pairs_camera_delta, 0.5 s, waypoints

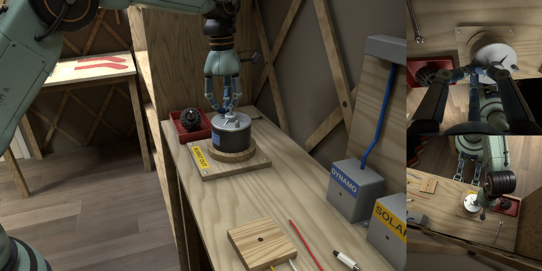R 58 -74 787, 8 91 40, -27 41 -87, 5, tips 0 -10 146, 9 5 146, -9 6 147. Base. Camera 442, -6 -87 -48

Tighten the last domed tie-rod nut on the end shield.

position x=-1 y=-8 z=-4 rotation rx=-1.8 ry=-16.7 rz=-7.5 grip=+7 thumb thumb_x=+0 thumb_y=-4 thumb_z=+0 index index_x=+4 index_y=+2 index_z=+0 middle middle_x=-3 middle_y=+2 middle_z=+0
